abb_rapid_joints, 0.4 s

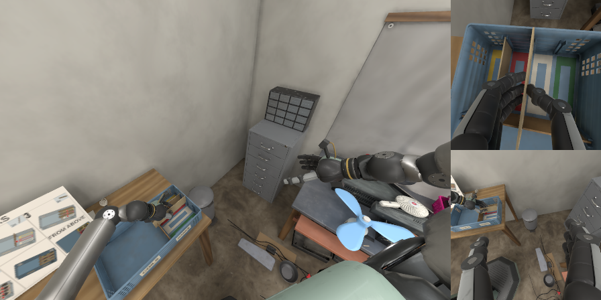R joints -4 146 -63 139 41 12 -173, 400 -395 406, 68 38 -62, 43 -90 -8, 126, tips 0 -75 145, 23 74 147, 0 74 147, -23 74 147. L joints 25 25 -30 85 -58 -43 123, 599 113 81, 37 -34 -87, -82 -56 -13, 0, tips 0 8 144, 23 -6 147, 0 -7 146, -23 -7 147. Torso joints 879. Base. Camera 134 -29 816, 72 -25 -64, -33 -94 0
T_ROB_R: MoveAbsJ [-3.6,146.4,-63.1,139.2,41.0,12.0,-172.8], vmax, fine, tool0;
T_ROB_R: g_MoveTo 126.1;
T_ROB_R: Set_thumb [0.0,-75.3,145.1];
T_ROB_R: Set_index [23.0,73.6,146.7];
T_ROB_R: Set_middle [0.0,73.6,146.7];
T_ROB_R: Set_ring [-23.0,73.6,146.7];
T_ROB_L: MoveAbsJ [25.0,24.7,-30.3,84.9,-57.9,-42.7,123.0], vmax, fine, tool0;
T_ROB_L: g_MoveTo 0.0;
T_ROB_L: Set_thumb [0.0,7.8,144.1];
T_ROB_L: Set_index [23.0,-6.5,146.5];
T_ROB_L: Set_middle [0.0,-6.8,146.2];
T_ROB_L: Set_ring [-23.0,-6.7,146.7];
Set_torso [878.8];
Set_base [0.0,0.0,0.0];

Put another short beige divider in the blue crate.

T_ROB_L: MoveAbsJ [25.3,24.2,-30.8,83.4,-57.1,-42.6,122.1], vmax, fine, tool0;
T_ROB_L: Set_thumb [0.0,-13.2,132.0];
T_ROB_L: Set_index [23.0,9.3,138.7];
T_ROB_L: Set_middle [0.0,5.7,140.6];
T_ROB_L: Set_ring [-23.0,7.7,140.1];
Set_base [0.0,-0.1,0.0];
